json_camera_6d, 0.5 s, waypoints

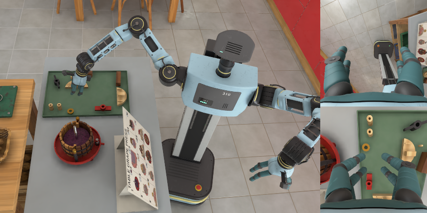R -448 -89 1646, -40 58 71, -13 -80 59, 34, tips 19 -25 131, 19 25 131, -19 25 131, -19 -24 131. L 414 271 1167, -11 60 79, -97 -22 3, 112, tips 19 66 131, 19 -66 131, -19 -66 131, -19 66 131. Base. Camera 1453, 11 -60 -79
{"right": {"position": [-0.448, -0.089, 1.646], "rotation": [-0.908, -0.146, -0.394, -0.127, -0.798, 0.589], "gripper": 0.034, "thumb": [0.019, -0.025, 0.131], "index": [0.019, 0.025, 0.131], "middle": [-0.019, 0.025, 0.131], "ring": [-0.019, -0.024, 0.131]}, "left": {"position": [0.414, 0.271, 1.167], "rotation": [-0.195, 0.768, -0.609, -0.974, -0.223, 0.031], "gripper": 0.112, "thumb": [0.019, 0.066, 0.131], "index": [0.019, -0.066, 0.131], "middle": [-0.019, -0.066, 0.131], "ring": [-0.019, 0.066, 0.131]}, "base": [0.000, 0.000, 0.000]}

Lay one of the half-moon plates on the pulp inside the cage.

{"right": {"position": [-0.463, -0.135, 1.691], "rotation": [-0.810, -0.586, 0.023, 0.494, -0.661, 0.565], "gripper": 0.034, "thumb": [0.019, -0.025, 0.131], "index": [0.019, 0.025, 0.131], "middle": [-0.019, 0.025, 0.131], "ring": [-0.019, -0.025, 0.131]}, "left": {"position": [0.414, 0.271, 1.167], "rotation": [-0.195, 0.768, -0.610, -0.974, -0.223, 0.031], "gripper": 0.112, "thumb": [0.019, 0.066, 0.131], "index": [0.019, -0.066, 0.131], "middle": [-0.019, -0.066, 0.131], "ring": [-0.019, 0.066, 0.131]}, "base": [0.000, 0.000, 0.000]}
